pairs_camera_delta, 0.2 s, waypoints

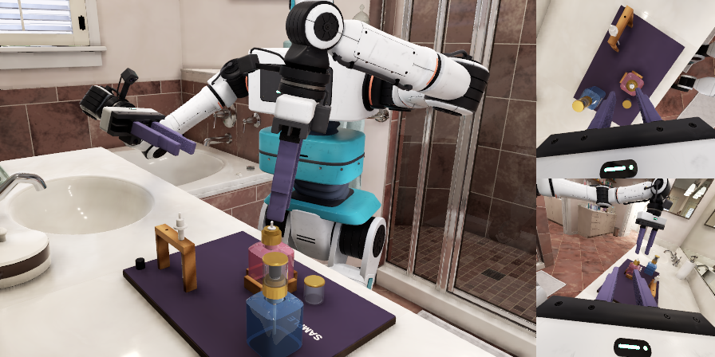R -169 -61 852, 80 41 -44, -52 10 -85, 33. L 17 41 654, -17 94 29, 18 -26 95, 46. Base. Camera 1295, 1 -95 -31

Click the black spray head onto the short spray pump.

R: position x=-18 y=+44 z=-22 rotation rx=+4.4 ry=+3.7 rz=+3.4 | L: position x=+8 y=-7 z=-17 rotation rx=-0.5 ry=-6.6 rz=+5.8 | base forward=+0 left=+0 turn_left=+0.0
